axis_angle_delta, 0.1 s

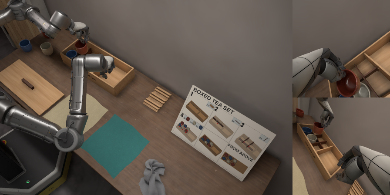R 600 -370 222, 0 0 -100, 82 58 0, 21, tips 16 32 134, 25 69 135, 7 69 135, -11 43 71. L 665 -55 185, -7 0 -100, -99 -14 7, 0, tips 18 -45 134, 25 -58 135, 7 -58 134, -11 -47 60. Base. Camera 181 -1182 1300, 36 43 -83, 75 -66 -2

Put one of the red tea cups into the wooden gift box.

right position: 0.0 0.0 0.0; rotation: 0.94 -0.29 0.20 0.1; thumb: 0.0 0.0 0.0; index: 0.0 0.0 0.0; ring: 0.0 0.0 0.0
left position: -0.4 -2.8 0.0; rotation: -0.09 -0.11 0.99 0.7; thumb: -0.2 -1.9 -0.8; index: -0.2 0.9 -0.4; middle: -0.1 0.7 -0.3; ring: 0.0 0.1 0.0
base: 0.0 0.0 0.0
